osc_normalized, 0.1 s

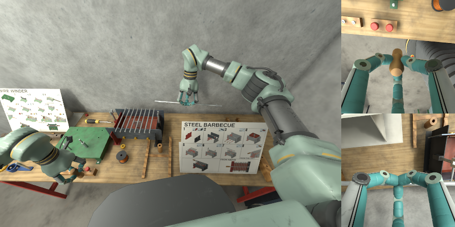R 558 -177 1097, -17 5 -98, 71 70 -9, 1, tips 0 -6 131, 5 3 132, -12 7 131. L 339 357 988, 0 0 -100, 42 -91 0, 17, tips 0 14 145, 15 -10 145, -15 -9 145. Base. Camera 106 -13 1522, 68 -11 -72, -16 -99 0

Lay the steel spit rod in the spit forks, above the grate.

[0.000, 0.000, 0.000, 0.000, 0.000, 0.000, 0.75, 0.000, 0.000, 0.000, 0.000, 0.000, 0.000, 0.000, 0.000, 0.000, 0.000, 0.000, 0.000, 0.000, 0.000, 0.000, 0.56, 0.000, 0.000, 0.000, 0.000, 0.000, 0.000, 0.000, 0.000, 0.000, 0.030, 0.176, -0.019]
